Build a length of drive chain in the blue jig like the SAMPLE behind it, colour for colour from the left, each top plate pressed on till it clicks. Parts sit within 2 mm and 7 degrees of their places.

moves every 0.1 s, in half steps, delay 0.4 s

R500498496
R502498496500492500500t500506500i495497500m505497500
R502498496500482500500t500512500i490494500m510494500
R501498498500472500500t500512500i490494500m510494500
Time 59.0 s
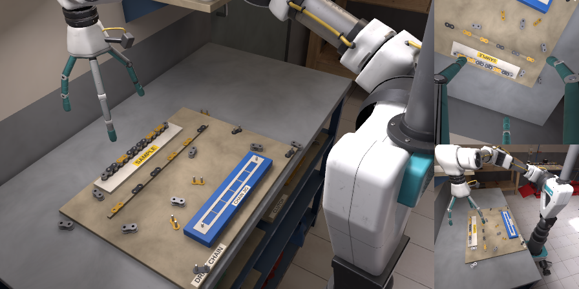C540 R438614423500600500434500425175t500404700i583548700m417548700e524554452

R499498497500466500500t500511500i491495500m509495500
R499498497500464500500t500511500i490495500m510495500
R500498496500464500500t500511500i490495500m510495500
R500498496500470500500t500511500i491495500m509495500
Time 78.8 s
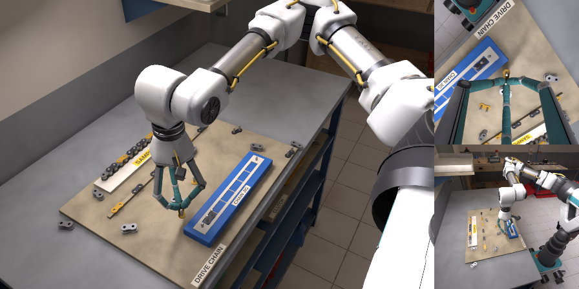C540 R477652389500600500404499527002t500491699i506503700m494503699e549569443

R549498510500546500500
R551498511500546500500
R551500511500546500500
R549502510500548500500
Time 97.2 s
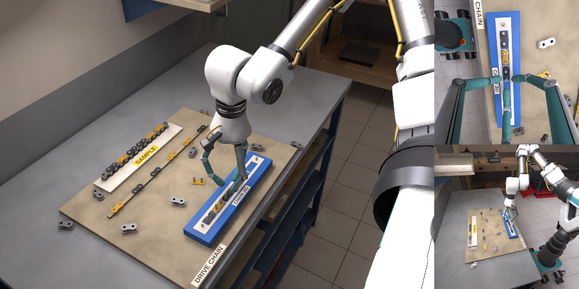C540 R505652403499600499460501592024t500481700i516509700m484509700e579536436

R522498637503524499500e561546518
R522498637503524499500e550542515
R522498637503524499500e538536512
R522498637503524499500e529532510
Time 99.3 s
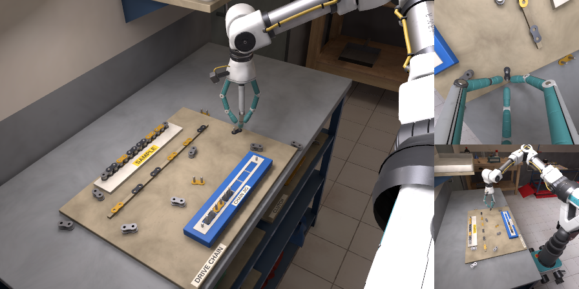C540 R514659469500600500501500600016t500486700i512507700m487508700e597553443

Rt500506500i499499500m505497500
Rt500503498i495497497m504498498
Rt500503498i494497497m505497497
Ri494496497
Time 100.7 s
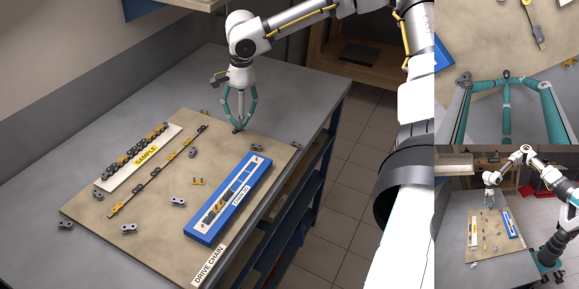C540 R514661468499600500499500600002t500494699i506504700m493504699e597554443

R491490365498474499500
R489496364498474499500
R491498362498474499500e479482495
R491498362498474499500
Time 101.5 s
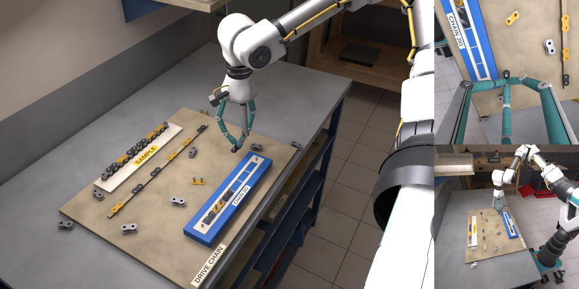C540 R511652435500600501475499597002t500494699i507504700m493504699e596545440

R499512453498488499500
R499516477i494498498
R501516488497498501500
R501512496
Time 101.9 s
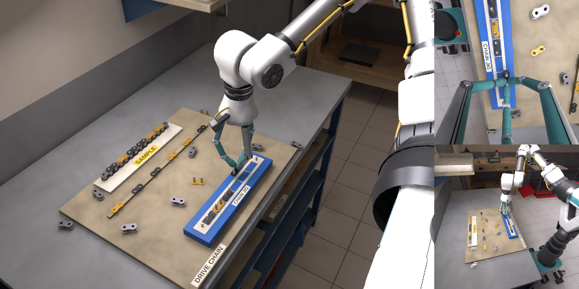C540 R510652415500600501461499592002t500494699i507504700m493504699e590540438

hold
hold
hold
hold
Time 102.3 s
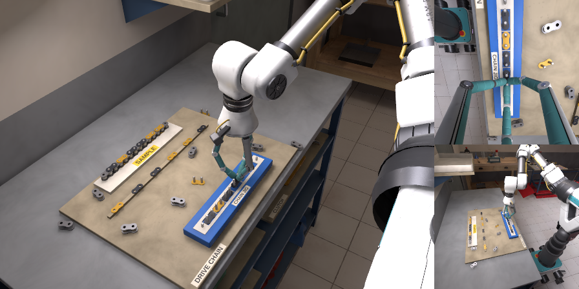C540 R509654410501600500457500590002t500494699i506504700m493504699e586539437

R501506481496498502500e468426451
R502504489497504508500e441350384
R503498502500508510500e441344367
R501494513503510509500
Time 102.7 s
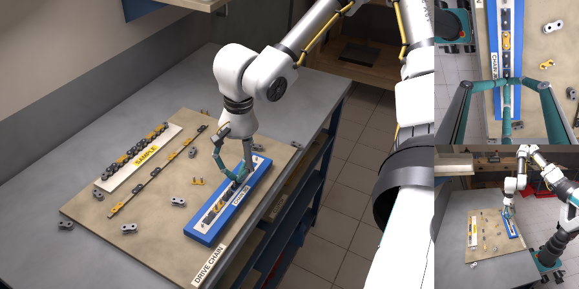C540 R510655410500600500457500590002t500494699i506504700m493504699e586540438

R501498513
R500504507
R501504503
hold
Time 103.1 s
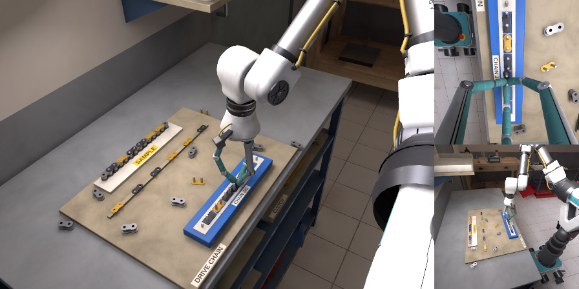C540 R510656408497600499458500591002t500494699i506504700m492505699e578523425

hold
R502498497
R502496497501500498500
R503496495
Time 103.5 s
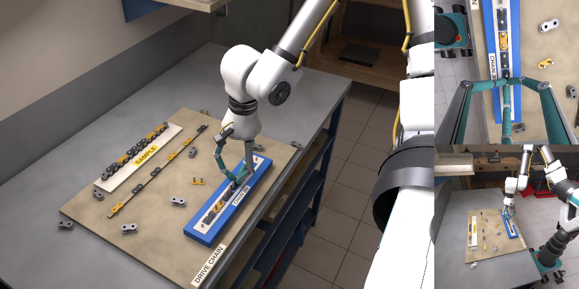C540 R509657410495600499460499592002t500494699i506504700m492505699e576518419

R503498492502500497500
R503500492e497506508
R502502494
R501502496
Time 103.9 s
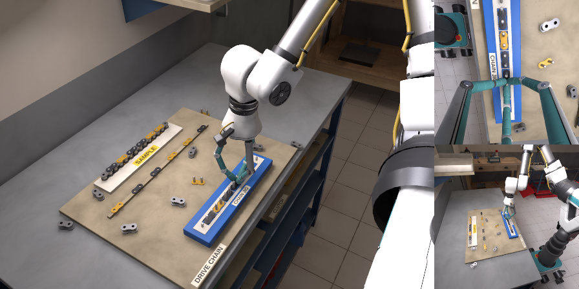C540 R510656410496600499460499592002t500494699i506504700m492505699e576518419

R499504497
hold
hold
R502500497
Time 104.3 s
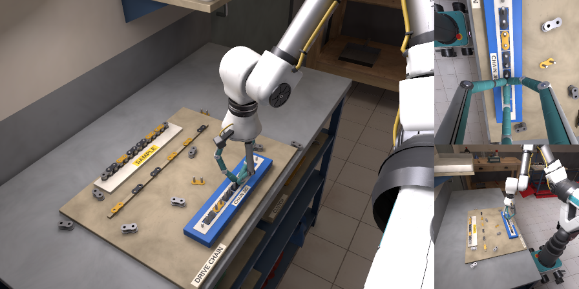C540 R510657409497600500460499592002t500494699i506504700m492505699e575518419

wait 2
Rt500501500i497499499m502499500
Rt500499500i499500500m500499500
Ri501500500m499500500
Rt500498500i501501500m499501500
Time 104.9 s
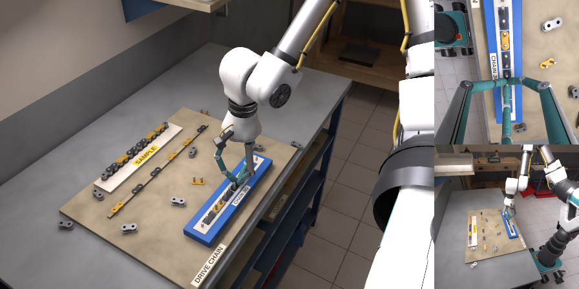C540 R510657409497600500460499592003t500494699i506504700m492505700e575518420

Rt500498500i502501500m498502500
Rt500497500i502501500m497502500
Rt500491500i507504500m493504500
Rt500491500i507504499
Rt500493500m496502500
hold
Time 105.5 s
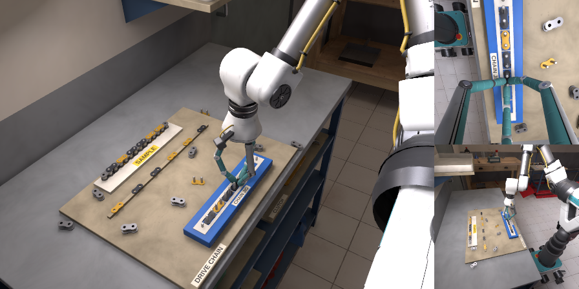C540 R510658409497600500460499592007t500492699i509506700m490506700e575518420

Ri501500500
hold
R499492497
R501480496e520506509
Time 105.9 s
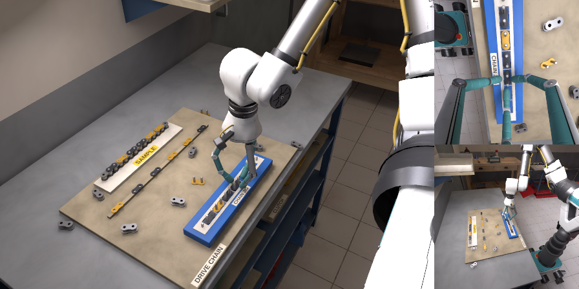C540 R510658409497600500460499592024t500482699i516510699m484509700e575518420

R498472496500504500500e528508512
R496466499500510500500e530512513
R487472501500522500500e520516516
R478482504498532499500e507524525
R471490507499542497500e494530530
R464496509499546497500e486534534
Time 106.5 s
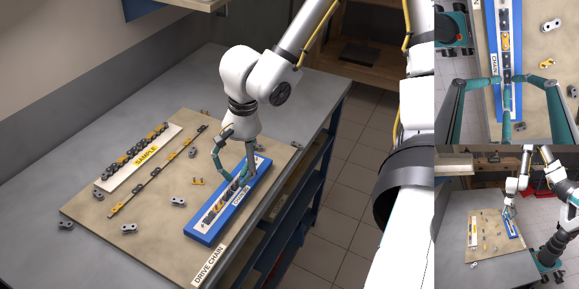C540 R510655409497600500460499592024t500482699i516509699m484509700e577518420

R462496510498548499500e484536533
R462498510500548500500e483536532
R462498510500550500500e481538531
R462498510500550500500e481538531
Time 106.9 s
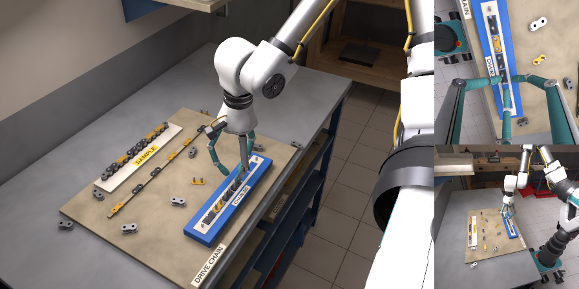C540 R507652410497600500474499597024t500482699i516509699m484509700e579521423

R462498510500548500500e481538528
R462498510500548500500e481538528
R463498508500548500500e479540527
R462498510500548500500e479542527
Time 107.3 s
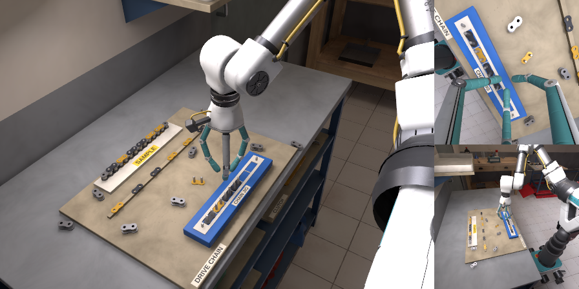C540 R501652412498600500501500600024t500482699i516509699m484509700e576526427

R462504510500548500500e477542526
R463514508498548499500e472548527
R468522507501546498500e471546524
R475526505501538498500e475542522
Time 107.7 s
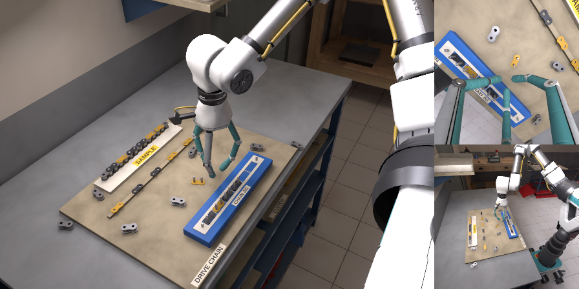C540 R495652414499600500527500596024t500482699i516509699m484509700e572531431

R483520503500528500500e484532516
Re495520511
hold
R499500497
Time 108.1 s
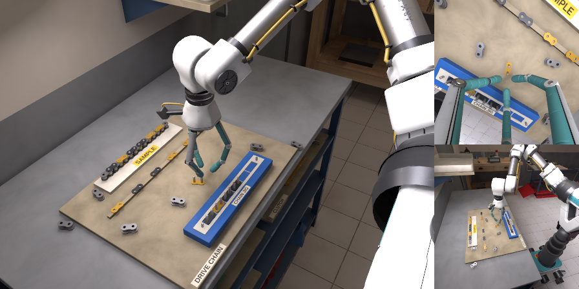C540 R489654416500600500552500586024t500482699i516509699m484509700e568538435

hold
hold
R503510495t500505500i496497500m505497500
R505520493
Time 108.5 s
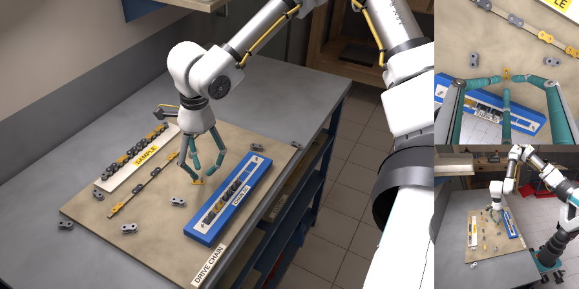C540 R487657417500600500562500579024t500482699i516509699m484509700e565541437

R505526493t500505500i496498500
R503526495t500505500i495498500m505497500
R502520497t500505500i496498500m505497500
R499514497t500505500i496497500m505497500
Rt500505500i496497500m505497500
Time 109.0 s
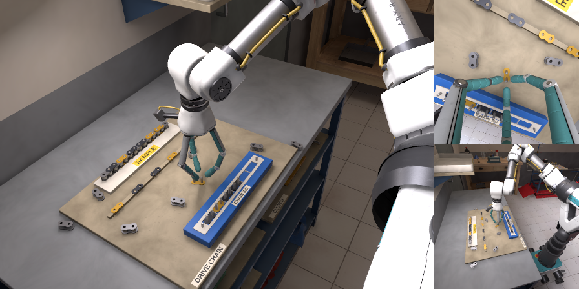C540 R487658416500600500562500579016t500486699i513507700m488507700e565541437

Rt500505500i496497500m505497500
Rt500502499i496498498m505497498
Rt500502499i495498498m506497497
Rt500502498
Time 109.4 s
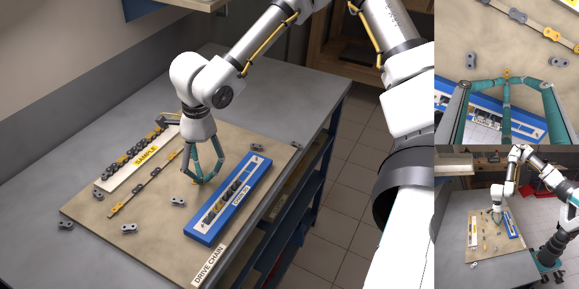C540 R487662416500600500562500579005t500492699i509505700m493504700e564543437

Ri496498498
Rm505498498
hold
R502496497
R507486497500494500500
R513470499500484500500
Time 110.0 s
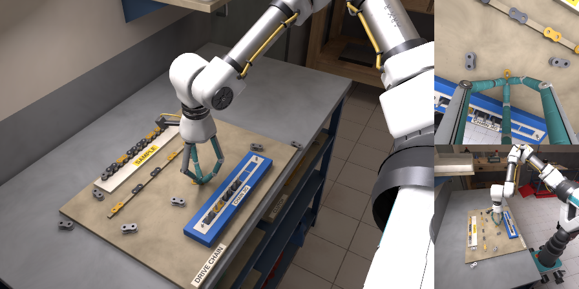C540 R487663416500600500562500579002t500493699i508504699m494503700e563543437

R523450499500470500500
R533438498500460500500
R540444498501452498500
R544460499500448500500e563508512
R546478500501448498500e559518517
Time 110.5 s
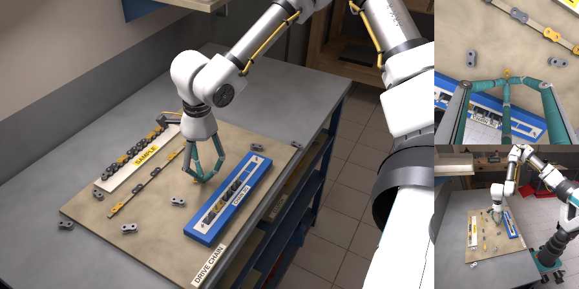C540 R488660416500600500558500581002t500493699i508504699m494503700e565542437

R547490499500448500500
R547494499500448500500
R547496499501448498500
R547498499501448498500
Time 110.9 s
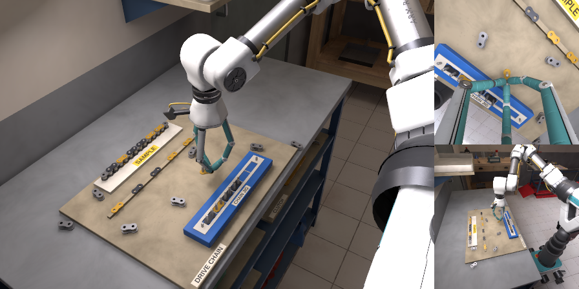C540 R494653417500600500535500594002t500493699i508504699m494503700e574541438

R546498500501448498500
R546498500500448500500
R546498500500448500500
R546498500500448500500e561538510
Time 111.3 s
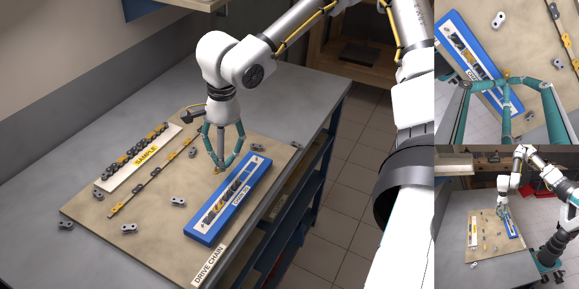C540 R502652417500600500507500600002t500493699i508504699m494503700e583544440

R544498499501450498500e556540510
R536504498501456498500e545536509
R526510498501464498500e529530508
R514514497e517520507
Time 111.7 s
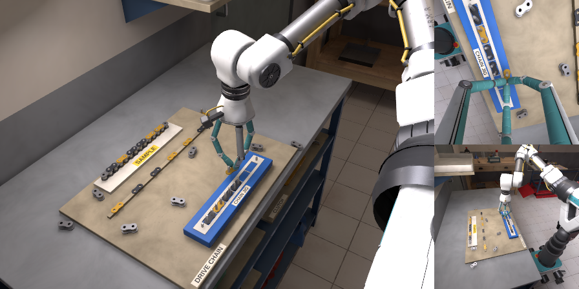C540 R509652417500600500479500598002t500493699i508504699m494503700e591548442

R507516497500488500500e507516505
R502512497
R502506497
hold
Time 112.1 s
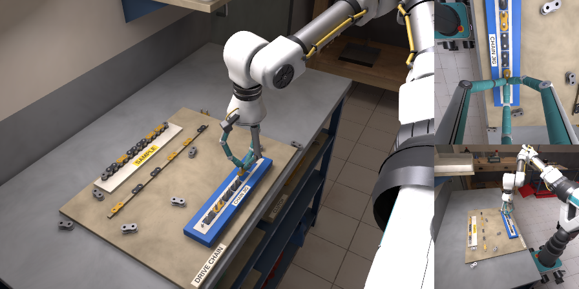C540 R515653418500600501456500590002t500493699i508504699m494503700e598553443

hold
hold
R499498497500504500500
R499500497500506500500
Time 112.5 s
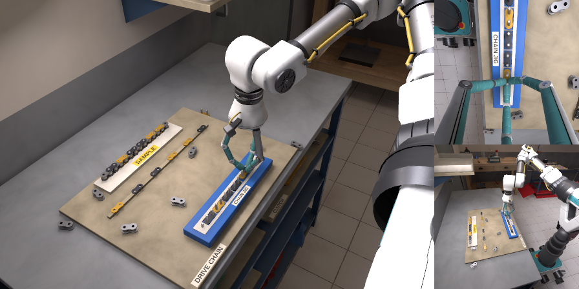C540 R515655418500600500453500588002t500493699i508504699m494503700e598554443

R501504498
R501506498
R501508498
R499508497
hold
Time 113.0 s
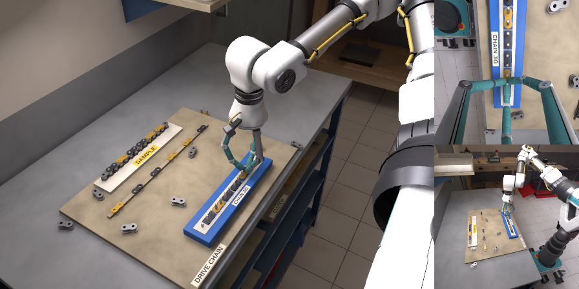C540 R515655418500600500455500589002t500493699i508504699m494503700e598554443

hold
hold
hold
Rt500501500i497499499m503499499
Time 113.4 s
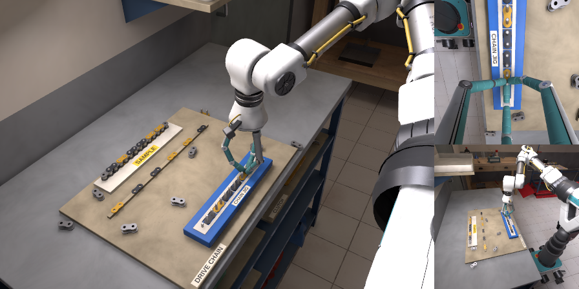C540 R515657418500600500456500590002t500493699i508504699m494503700e598555444

Rt500499500i499500500m500500501
Ri501500500m499500500
Rt500498500i502501500m498501500
Rt500498500i502501500m498501499
Rt500497500i503502500m497502500
Rt500492500i507504500m492505500
Ri505504500
Rt500494500
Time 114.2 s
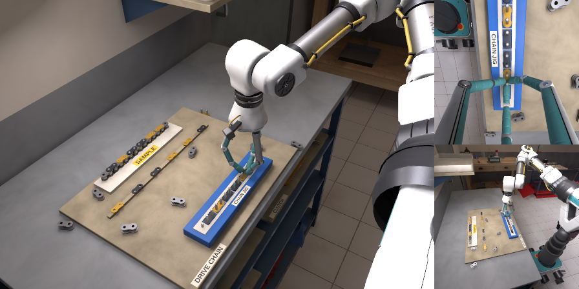C540 R515657418500600500456500590006t500491699i509505699m492504700e598555444

Ri501501500
R499492497
R501480496
R501472498
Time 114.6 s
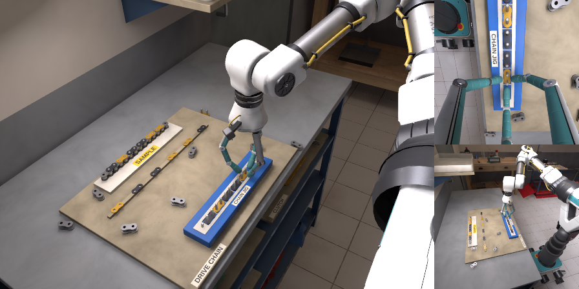C540 R515657418500600500456500590022t500483699i515509699m485509700e598555444

R500468500500502500500
R496472512501510503500
R492482526501520506500
R487490547502530508500
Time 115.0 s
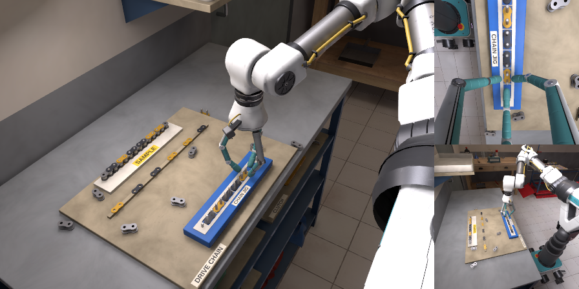C540 R515656418500600500456500590024t500482699i516509700m484509700e598554443

R481496562503538509500
R478496575504542512500
R477498579504544512500
R478498582503544514500e525534505
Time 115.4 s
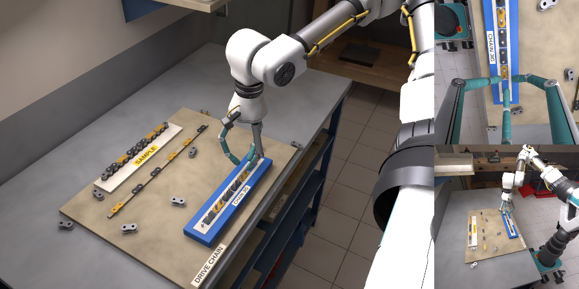C540 R515652420498600500461499592024t500482699i516509700m484509700e600554443

R478498582501544513500e523532506
R478498582500542514500
R476498581500542514500
R475498582500542514500
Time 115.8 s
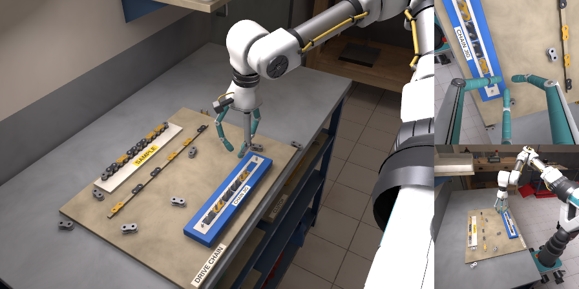C540 R511652432492600503483496599024t500482699i516509700m484509700e604557443

R476498581498544513500
R476498581497544515500
R478498582497544515500
R476496583497542515500
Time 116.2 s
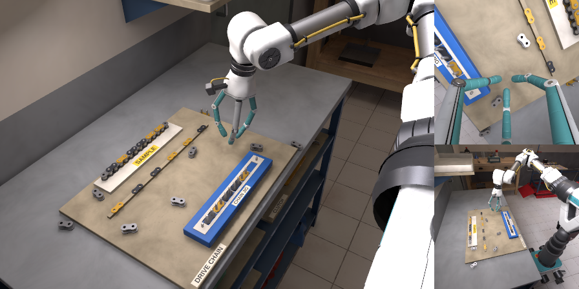C540 R506652446486599505507496600024t500482699i516509700m484509700e606561444

R476496583497542515500
R475496582496542517500
R478498582494542515500
R478500582494542515500
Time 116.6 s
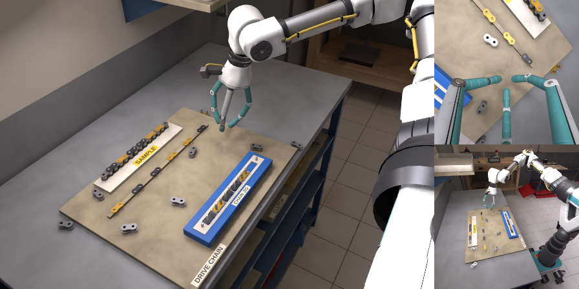C540 R502652459480598507531500595024t500482699i516509700m484509700e606562444

R475504582494542515500
R476516581493542517500e479516510
R477532579493542517500
R482540568491538516500
